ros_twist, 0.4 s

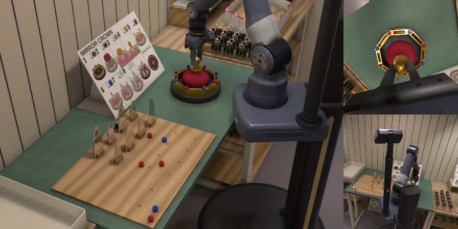R 291 -275 146, 0 0 -100, 61 79 0, 34. Base. Camera 455 1448 1119, -3 -81 -59, -100 4 -1

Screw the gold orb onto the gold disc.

twist: {linear: {x: 0.001, y: 0.000, z: -0.001}, angular: {x: 0.00, y: 0.00, z: 0.00}}
gripper: {position: 0.049}
cmd_vel: {linear: {x: 0.000, y: 0.000}, angular: {z: 0.000}}
